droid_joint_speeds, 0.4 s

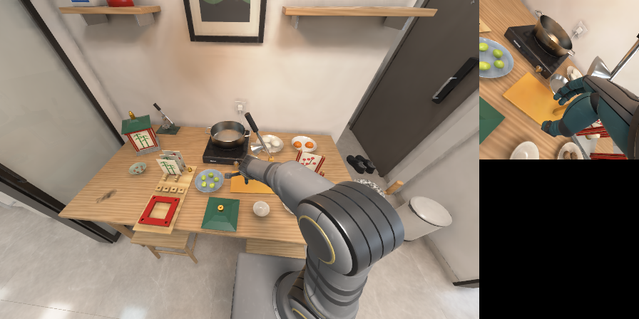R joints -51 9 -23 122 -39 23 63, 453 176 230, 0 0 -100, 100 0 0, 40, tips 13 13 104, 20 66 105, 5 66 105. Torso joints 565. Base. Head 6 46. Camera 20 165 789, 69 7 -72, 10 -100 0

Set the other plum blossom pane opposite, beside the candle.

[0.00, 0.00, 0.00, 0.00, 0.00, 0.00, 0.00, 0.50, 0.000, 0.000, 0.000, 0.000, 0.000, 0.000, 0.000, 0.000, 0.000, 0.000, -0.025, 0.272, -0.004, 0.00, 0.00]
